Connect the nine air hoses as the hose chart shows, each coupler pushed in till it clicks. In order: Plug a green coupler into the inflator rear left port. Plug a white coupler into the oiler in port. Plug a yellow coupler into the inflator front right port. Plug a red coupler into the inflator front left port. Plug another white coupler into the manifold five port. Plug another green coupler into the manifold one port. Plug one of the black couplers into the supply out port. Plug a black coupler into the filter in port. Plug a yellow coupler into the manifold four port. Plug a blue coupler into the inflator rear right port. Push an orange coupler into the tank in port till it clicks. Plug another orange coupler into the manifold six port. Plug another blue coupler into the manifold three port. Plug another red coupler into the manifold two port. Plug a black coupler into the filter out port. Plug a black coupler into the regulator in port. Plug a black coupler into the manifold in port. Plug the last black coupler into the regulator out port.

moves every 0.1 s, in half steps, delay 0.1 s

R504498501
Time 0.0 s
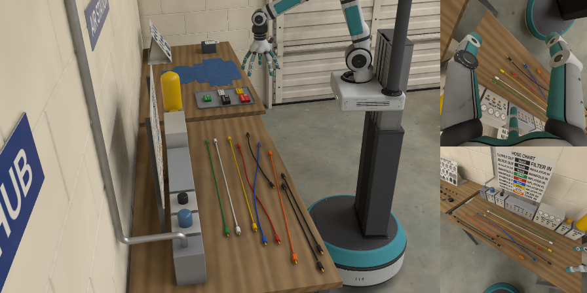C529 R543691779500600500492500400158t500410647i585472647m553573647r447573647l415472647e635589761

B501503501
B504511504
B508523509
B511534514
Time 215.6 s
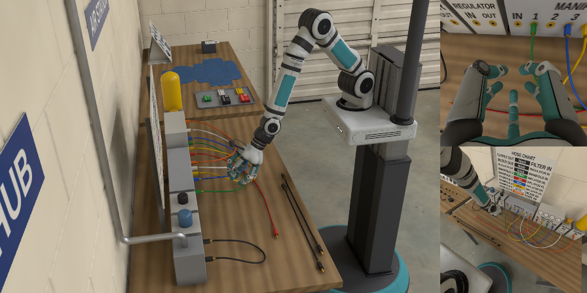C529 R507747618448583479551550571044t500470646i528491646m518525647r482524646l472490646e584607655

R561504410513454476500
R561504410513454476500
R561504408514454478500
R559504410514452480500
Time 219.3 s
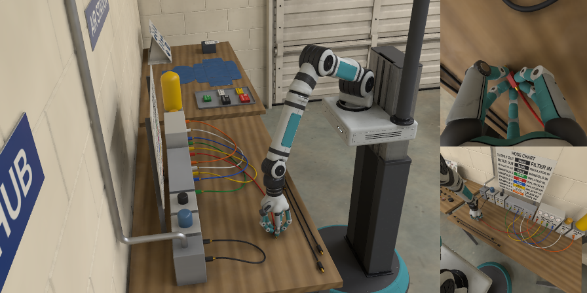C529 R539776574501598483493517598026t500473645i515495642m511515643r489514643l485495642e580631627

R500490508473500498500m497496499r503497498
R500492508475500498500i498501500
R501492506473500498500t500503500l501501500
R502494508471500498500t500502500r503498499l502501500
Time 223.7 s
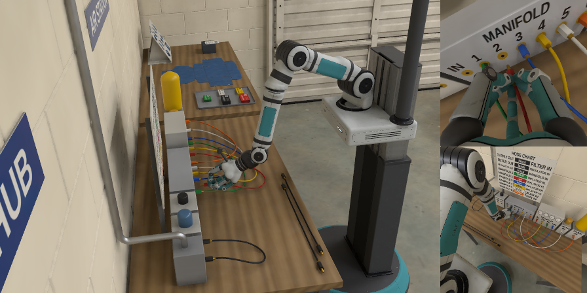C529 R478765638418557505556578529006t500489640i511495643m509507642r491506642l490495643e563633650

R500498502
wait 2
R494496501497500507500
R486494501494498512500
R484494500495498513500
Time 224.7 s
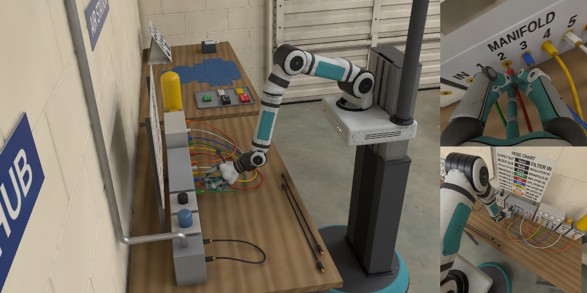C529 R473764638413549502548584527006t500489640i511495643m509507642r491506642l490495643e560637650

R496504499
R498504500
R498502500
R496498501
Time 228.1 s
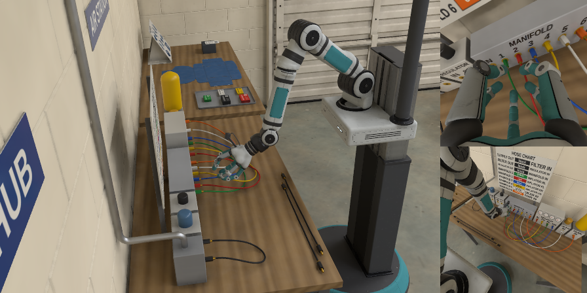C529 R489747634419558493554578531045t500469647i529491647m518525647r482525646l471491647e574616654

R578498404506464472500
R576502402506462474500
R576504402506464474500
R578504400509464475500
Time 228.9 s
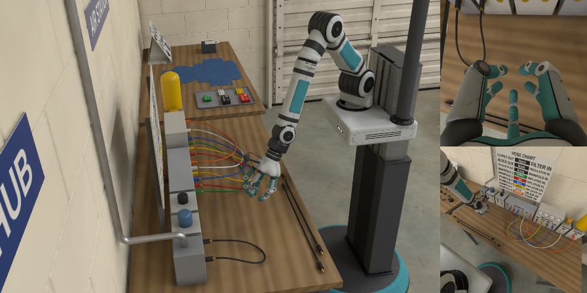C529 R524748589459586469551550570045t500469647i528491647m518525647r482524646l471491647e590607645

R575500397512462481500
R576500394512460483500
R579502396513460485500
R579502396513460487500
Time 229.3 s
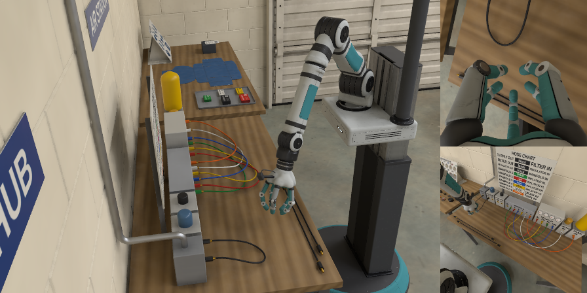C529 R540749568479592468534537586045t500469647i528491647m518525647r482524646l471491647e594610637

R579504396514460489500
R577504398514460491500
R577506398515462493500
R576508401515464494500
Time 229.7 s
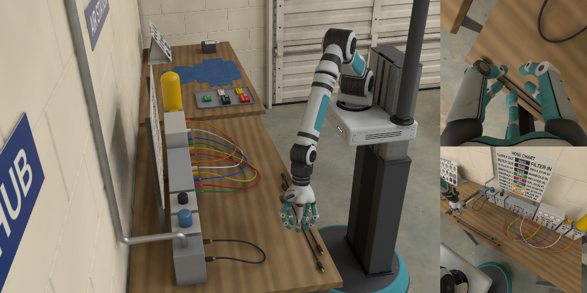C529 R557751545494597476509525596045t500469647i528491647m518525647r482524646l471491647e598617625

R567520415514468497500
R552532433512476497500
R534538459508486498500
R516538482504492499500
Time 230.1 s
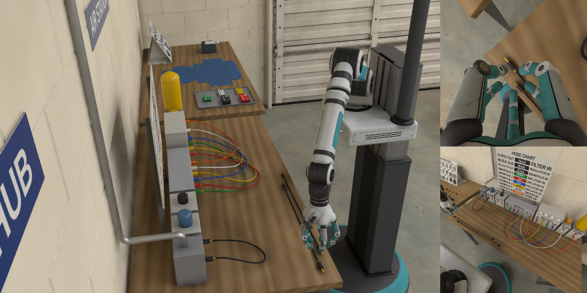C529 R569755530500599485491515598045t500469647i528491647m518525647r482524646l471491647e602630613

R505528497
R502516502
R500506502
R500500502500500500500
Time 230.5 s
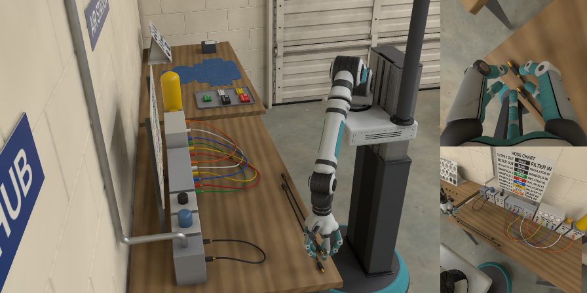C529 R571762527501599487487513598045t500469647i528491647m518525647r482524646l471491647e602636609

hold
hold
hold
R502516508
R503534512
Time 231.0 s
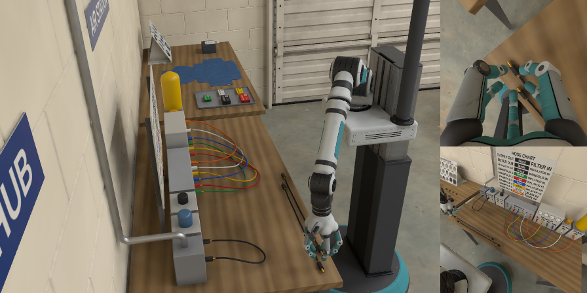C529 R571762527502599487487513598045t500469647i528491647m518525647r482524646l471491647e602636609

R503544514500502500500
R503542512
R502538510
R501532506
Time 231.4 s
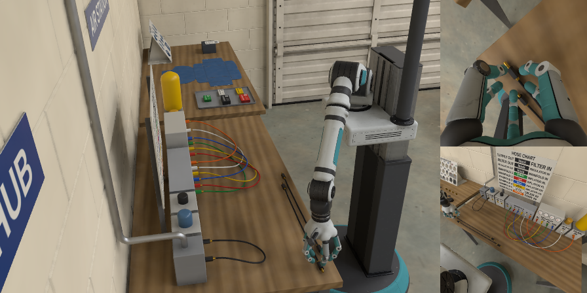C529 R571771529502599487488513598045t500469647i528491647m518525647r482524646l471491647e601641607

R502522502
R502514502t500502500i499501500m499498500r501499500l501501500
Rt500501500i495502500m497496500r503496500l505502500
Rm497496500
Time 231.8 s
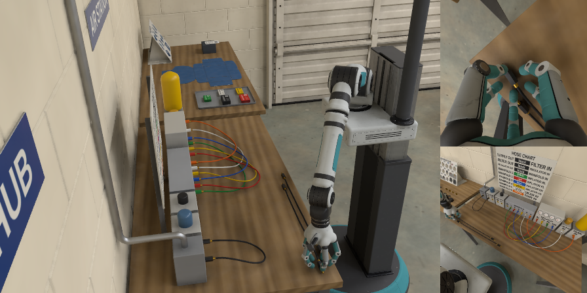C529 R571776529501599486488514598045t500469647i528491647m518524647r482524646l471491647e601644606

Ri495501500m497496500r503496500l505501500
Rt500503499i498500499m499498499r501499499l502500499
Rt500506498i495502497m497495497r503496497l505501497
Rt500509496i492503495m495493495r505493495l508503495
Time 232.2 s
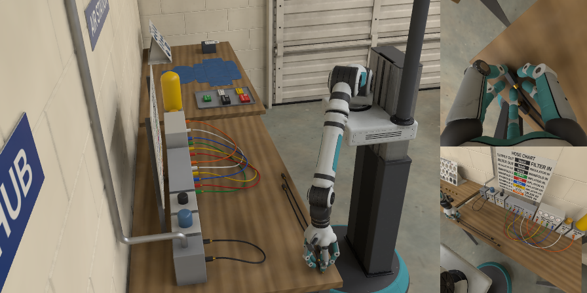C529 R571776529501599486488514598038t500469647i523492647m515520647r485520647l476492647e601644606

Rt500508497m495494496
Rt500506498i495502498r503496498l505502498
Rm498497499
R503500505500500500500i499500500
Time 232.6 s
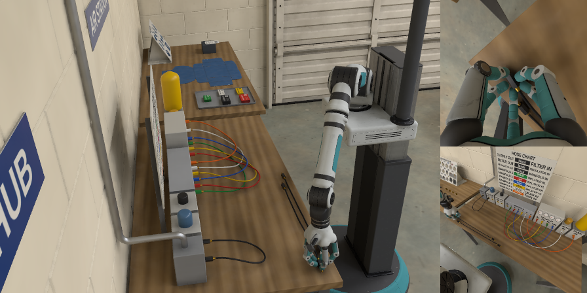C529 R571776529501599486488514598027t500474645i516495642m511515643r489516643l484495642e601644606

R504498507489500496500i499500500r502497499
R502496508476500495500t500505498l501500500
R500492508470500497500m498496499
R500488508470500497500t500505498i499500500m497496498
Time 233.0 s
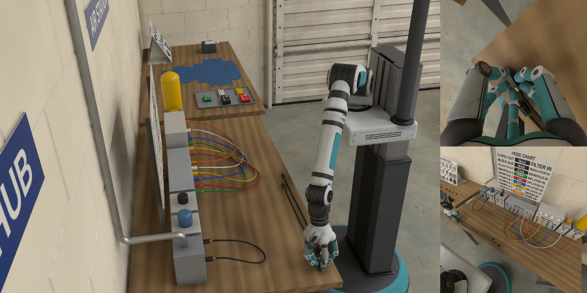C529 R572776529503597478488523597026t500475645i515495642m511515644r489515643l485495642e599641608

R502490508475500498500r503496498
R499494506477500497500
R499496506479500497500l501500500
R499496506481500498500
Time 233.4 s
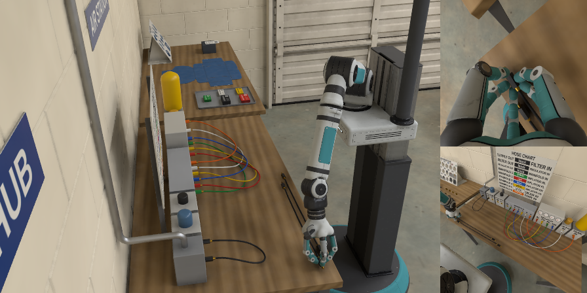C529 R572775530505591459489541591025t500475645i514495642m511515644r489515643l485495642e597637611

R501496506481500498500
R501496506481500498500t500503500i499501500l501501500
R501496506481500498500m498498499
R501496506483500498500
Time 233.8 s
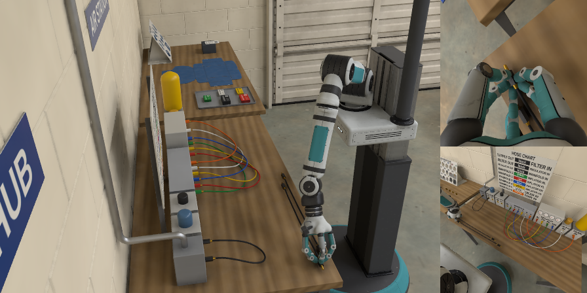C529 R571774530507585447490553584019t500479643i514495642m510512643r490512642l486495642e595636613

Rt500502499i498501499m497498499r503498499l502501499
R500496502496500501500m497497499r503497499
Ri498501499
Rt500501500
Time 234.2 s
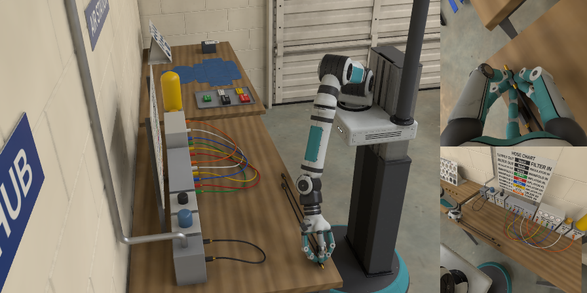C529 R571774531507580441491559580017t500481643i513496642m510512643r490512643l487496642e594636614

hold
Ri498501500l502501500
Rt500505498i492503496m493493495r507493495l508503496
R500494502t500515492i480506486m486483485r514483485l520507486
